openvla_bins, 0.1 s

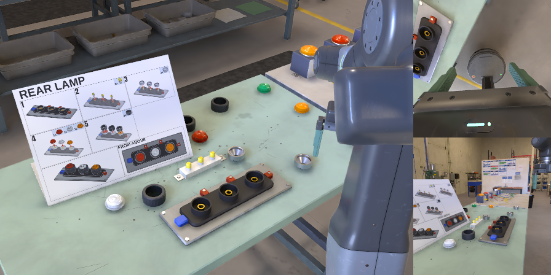R 303 39 995, -2 80 59, 96 18 -21, 110. Base. Camera 1700, 2 -80 -60

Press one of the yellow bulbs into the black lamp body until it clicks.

111 132 135 128 128 128 255 128 128 128
